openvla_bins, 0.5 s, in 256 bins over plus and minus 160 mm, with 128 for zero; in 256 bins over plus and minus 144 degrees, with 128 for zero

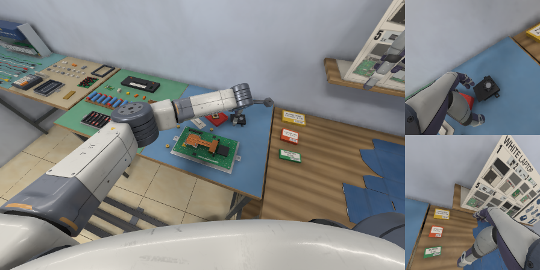R 416 -146 352, 0 59 81, 73 -55 40, 96, tips 15 -12 123, 21 106 124, 4 106 125, -13 107 122, -28 104 102. L 149 -88 693, 0 59 81, -12 80 -59, 74, tips 15 -2 124, 24 -91 125, 6 -91 125, -10 -41 66, -22 -40 60. Base. Head -5 54. Camera 565, 0 -59 -81

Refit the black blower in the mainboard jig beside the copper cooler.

128 128 128 128 128 128 255 128 128 128 128 128 128 128 128 128 128 128 128 128 128 128 147 116 143 128 127 127 196 128 128 128 128 128 128 128 128 128 128 128 128 128 128 128 128 128 128 128 128
